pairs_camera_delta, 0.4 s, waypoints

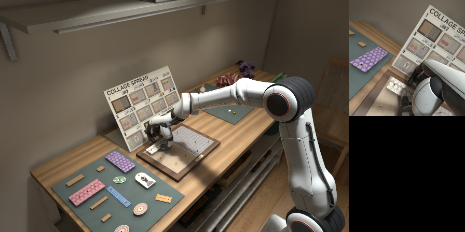R -74 138 1179, -7 88 48, -76 -36 54, 19, tips 24 39 155, 25 93 157, 9 64 89, -15 61 80, -31 59 72. Base. Camera 790, 3 -84 -54

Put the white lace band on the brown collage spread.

position x=+0 y=+2 z=+1 rotation rx=+0.0 ry=+0.0 rz=+0.1 grip=-15 thumb thumb_x=+0 thumb_y=+7 thumb_z=-2 index index_x=+1 index_y=-6 index_z=-2 middle middle_x=+0 middle_y=+0 middle_z=+0 ring ring_x=+0 ring_y=+0 ring_z=+0 little little_x=+1 little_y=+0 little_z=+0 | base forward=+0 left=+0 turn_left=+0.0
